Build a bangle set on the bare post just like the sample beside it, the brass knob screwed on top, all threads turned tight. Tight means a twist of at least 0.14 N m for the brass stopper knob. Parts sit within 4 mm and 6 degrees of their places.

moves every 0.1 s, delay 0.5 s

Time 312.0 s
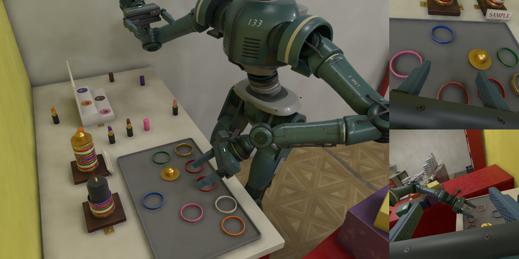C536 R468575492548507412412507453110e451624594 L501657416420560491490500599075e618607414

L499501499
L497508499
L494514499
L494517499
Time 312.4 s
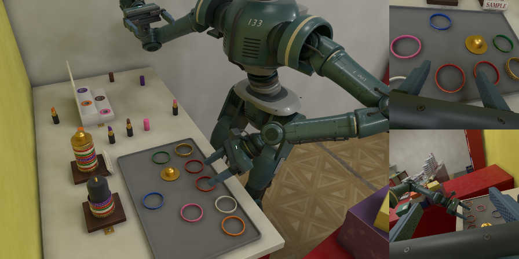C536 R468575492548507412412507453110e451624594 L508659419421561492490500599075e623603415

L495516498
L498513499
L499510500
L500506500
hold
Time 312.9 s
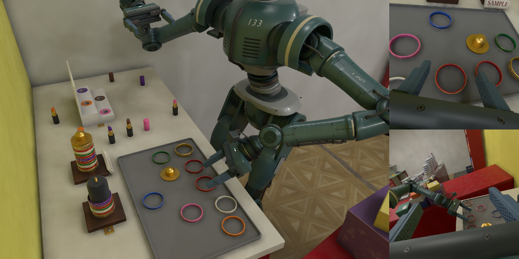C536 R468575492548508412412507453110e451624594 L506662419421561492490500599075e621605415

hold
L500500500501500500481
hold
hold
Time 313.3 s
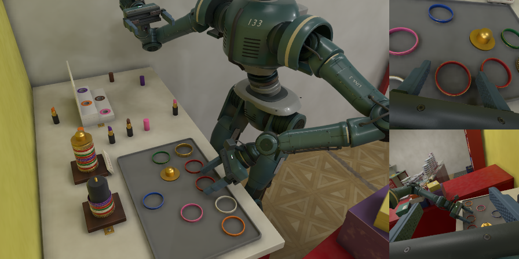C536 R468575492548508412412507453110e451624594 L505667418421561492490501599075e620610415

hold
hold
hold
L500488500500500500497
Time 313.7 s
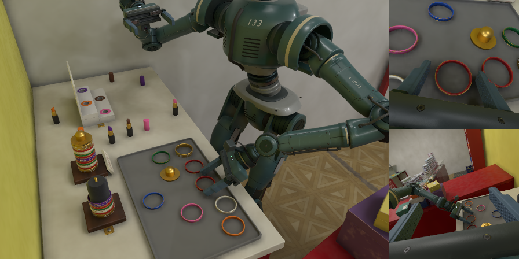C536 R468575492548508412412507453110e451624594 L505668418421561492490500599073e619610415

L497475499
L487466495499500500500
L475464491
L463468487e471507490
L456474484e461511489
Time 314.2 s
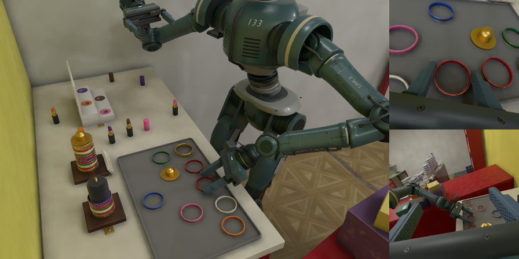C536 R468575492548508412412507453110e451624594 L505668418421561492490500599059e619610415

L453477482
L453478482500499500500
L453478482
L452477483
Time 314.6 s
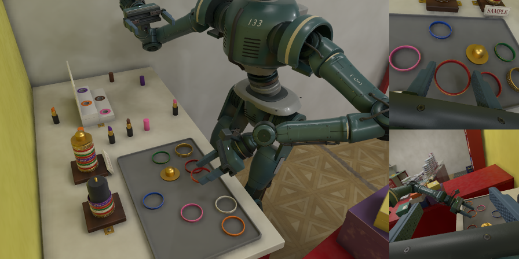C536 R468575492548507412412507453110e451624594 L500655416421561492490500599059e617608413

L452477482
L452479482
L453484482
L454489482499499500500
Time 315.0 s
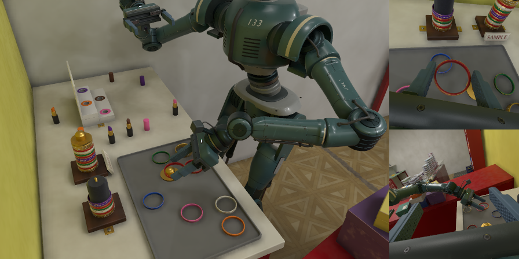C536 R468575492548508412412507453110e451624594 L481645409421561492489500599059e600612409

L456494482499498500500
L459498484
L467501487500499501500
L476502490
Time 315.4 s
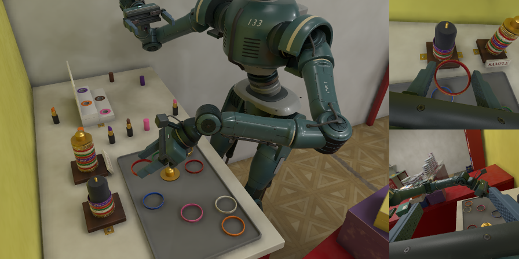C536 R468575492548508412412507453110e451624594 L461636402421561492489500599059e579613409

L488502493
L496500497
hold
hold
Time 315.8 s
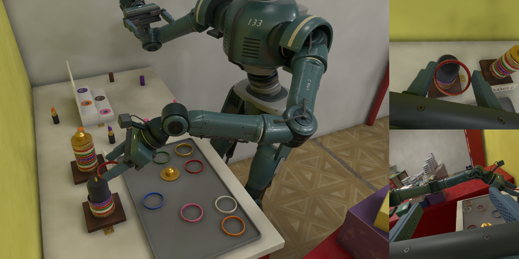C536 R468575492548508412412507453110e451624594 L442633395421561491488500599059e559611413

L500509500
L500516500
L500519500
L500516500
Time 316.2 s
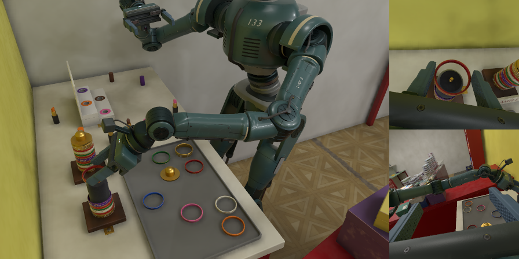C536 R468575492548508412412507453110e451624594 L436633392421561491488500599059e552610416

L501521500
L500525500
L500526500
L500522500500500500516
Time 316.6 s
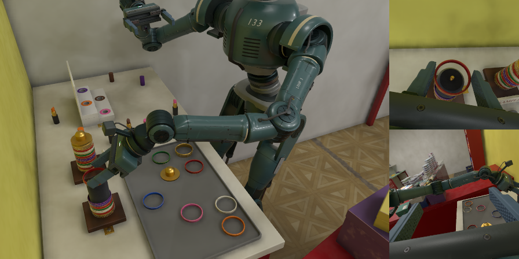C536 R468575492548508412412507453110e451624594 L436636392421561490488500599059e552611416

L500513500
hold
hold
hold
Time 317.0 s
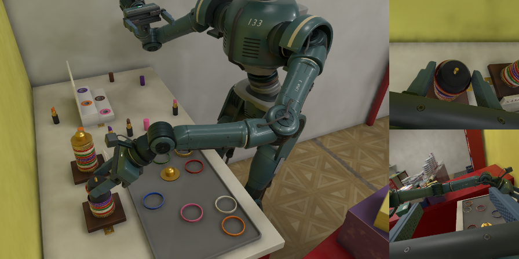C536 R468575492548508412412507453110e451624594 L436645392421561490488500599059e552615417

hold
L513498501
L527496504
L541495510
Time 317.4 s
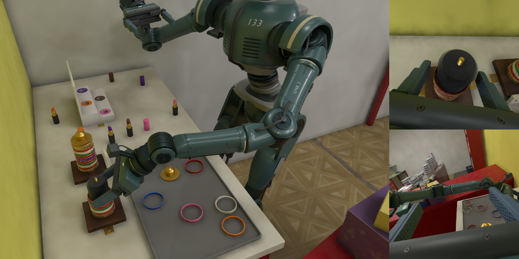C536 R468575492548508412412507453110e451624594 L436651392421561490488500599075e551617419

L545496519500502500500
L539502534500508500500
L530507547501513501500e534502494
L523511556501516501500
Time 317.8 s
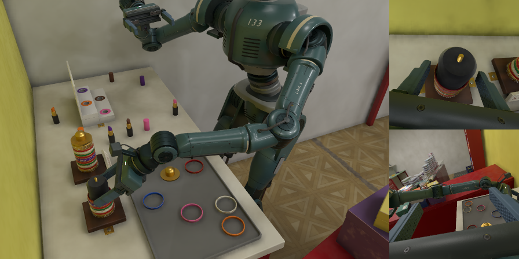C536 R468575492548507412412507453110e451624594 L439650393421561490488500599075e553617418

L520512558501516501500
L519512558500516501500
L519512557500516501500
L519511556500516501500
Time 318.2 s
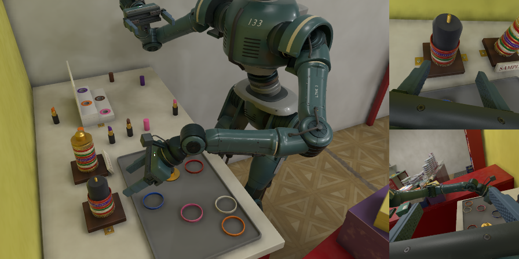C536 R468575492548507412412507453110e451624594 L455649403420560495494500600075e572619412

L518511552501515501500
L515508541501512500500
L510506528500508500500
L505503515500504500500
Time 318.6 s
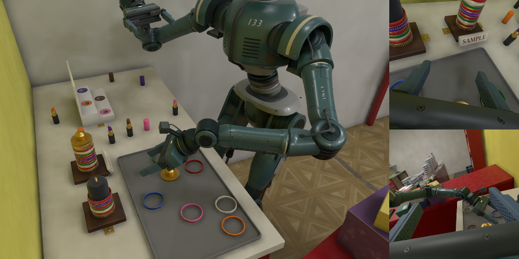C536 R468575492548507412412507453110e451624594 L464654426420559513516500599075e582621412

hold
hold
hold
L498508500
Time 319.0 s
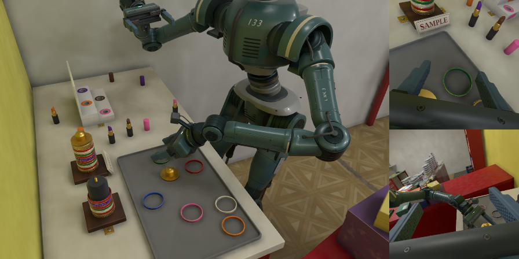C536 R468575492548507412412507453110e451624594 L471658446424558528535500594075e586624413

L496515501
L496518502
L496515501
L498513500
L499510500e499500500
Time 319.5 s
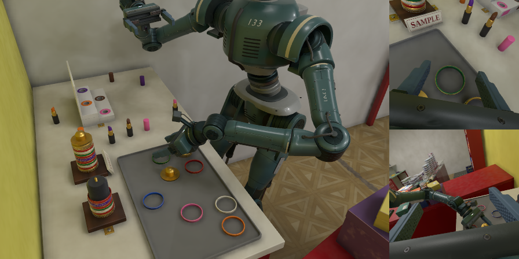C536 R468575492548508412412507453110e451624594 L471659448424558530537500593075e586624413

L500506500
hold
hold
L500500500500500500481
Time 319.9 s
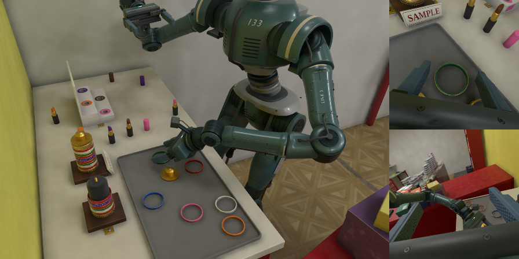C536 R468575492548508412412507453110e451624594 L470665449424558530537500593075e584627415

hold
L500500500
hold
hold
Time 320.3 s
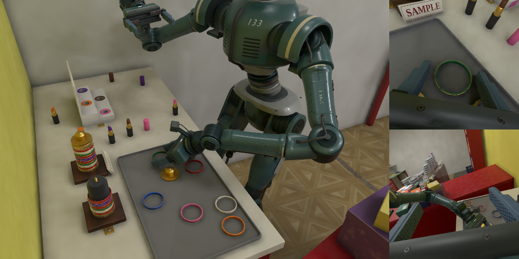C536 R468575492548508412412507453110e451624594 L470668449424558530537500593075e584627415

hold
L500488500
L499475497
L493464487500497500500
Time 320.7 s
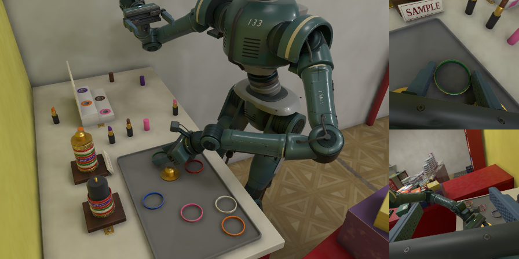C536 R468575492548508412412507453110e451624594 L470668449424558530537500593060e584627415

L485461477500494500500
L478465467500491500500
L474469459500489500500
L473473456500488500500
L473472455500488500500
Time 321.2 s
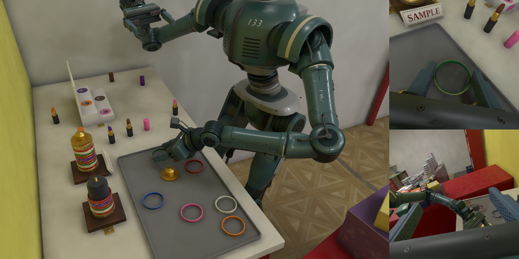C536 R468575492548508412412507453110e451624594 L469663448424558530537500593059e584626414

L473473455500488500500
L473475456499488500500
L473479455499488501500
L473485455500488501500
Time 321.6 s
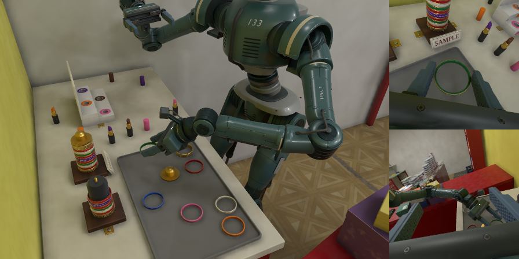C536 R468575492548507412412507453110e451624594 L462648435422558521526500597059e579621412

L474491456500489500500
L476496459499490500500
L481500466499492500500
L486501475500494500500
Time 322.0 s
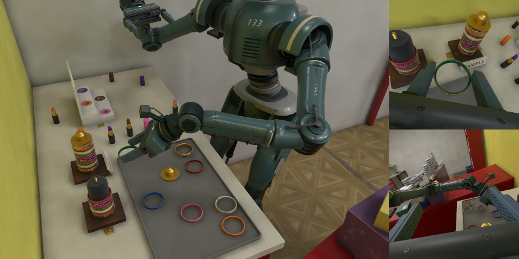C536 R468575492548508412412507453110e451624594 L450637417419558507509500600059e569616411

L493501487500496500500
hold
L500501500
hold
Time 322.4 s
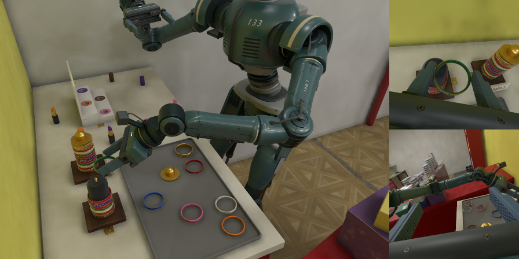C536 R468575492548508412412507453110e451624594 L440633399419558495494500600059e558612414

L500501500
L499507500
L499514501
L500517501
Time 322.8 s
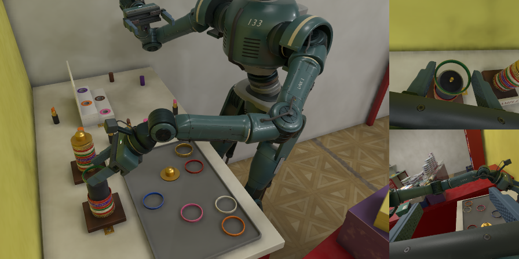C536 R468575492548508412412507453110e451624594 L436633392419558490487500599059e553611415

L500516500
L500517499
L500521500
L500521500
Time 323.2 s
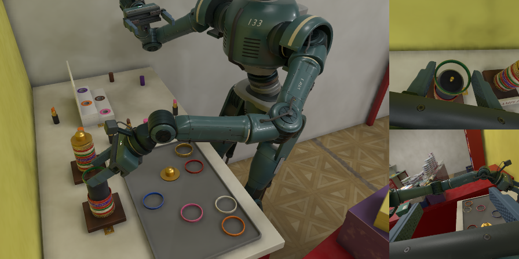C536 R468575492548508412412507453110e451624594 L436635392420558490487500599059e553611415

L500518500500500500516
L500511500
hold
L500500500
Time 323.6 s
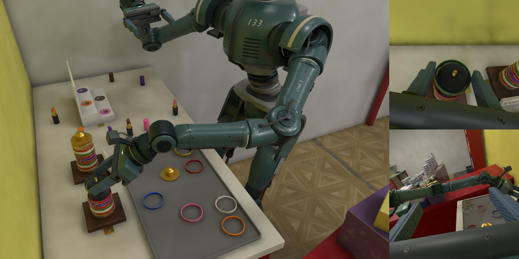C536 R468575492548508412412507453110e451624594 L436642392419558490487500599059e553614417

hold
hold
hold
L511498501
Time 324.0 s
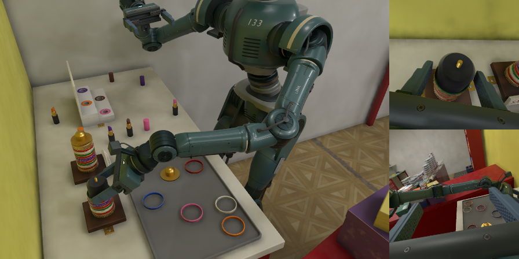C536 R468575492548508412412507453110e451624594 L436649392419558490487500599073e553617418

L524496503
L538495504
L546495505e550499484
L551499505e554497486
L552504505500500500492
